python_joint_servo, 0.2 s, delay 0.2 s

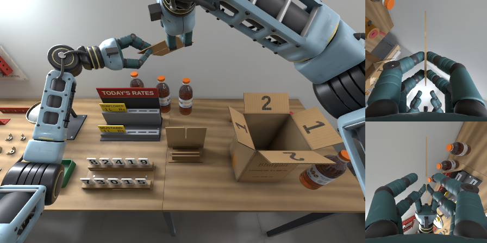R joints 102 13 -67 90 -126 93 51, 575 24 458, 77 12 -62, -58 -26 -77, 25, tips 19 -21 131, 19 20 131, -19 20 131, -19 -21 131. L joints 46 22 -10 84 -92 63 -6, 648 117 372, 50 -86 -9, 58 26 77, 0, tips 19 6 131, 19 -8 130, -19 -8 130, -19 6 130. Torso joints 760. Base. Head 0 48. Camera 134 1 608, 67 0 -74, 0 -100 0
right.servo_j([1.773, 0.224, -1.173, 1.569, -2.205, 1.624, 0.885])
right.gripper.move(0.025)
right.move_thumb(0.019, -0.021, 0.131)
right.move_index(0.019, 0.020, 0.131)
right.move_middle(-0.019, 0.020, 0.131)
right.move_ring(-0.019, -0.021, 0.131)
left.servo_j([0.794, 0.381, -0.182, 1.464, -1.598, 1.092, -0.111])
left.gripper.move(0.000)
left.move_thumb(0.019, 0.006, 0.131)
left.move_index(0.019, -0.008, 0.130)
left.move_middle(-0.019, -0.008, 0.130)
left.move_ring(-0.019, 0.006, 0.130)
torso.move(0.760)
base.move(0.000, 0.000, 0.000)
head.move(-0.001, 0.837)

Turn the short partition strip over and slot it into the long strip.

right.servo_j([1.753, 0.218, -1.188, 1.537, -2.222, 1.584, 0.876])
right.gripper.move(0.026)
right.move_index(0.019, 0.021, 0.131)
right.move_middle(-0.019, 0.021, 0.131)
left.servo_j([0.795, 0.380, -0.182, 1.461, -1.596, 1.091, -0.115])
left.move_thumb(0.019, -0.007, 0.124)
left.move_index(0.019, 0.010, 0.120)
left.move_middle(-0.019, 0.010, 0.120)
left.move_ring(-0.019, -0.010, 0.121)
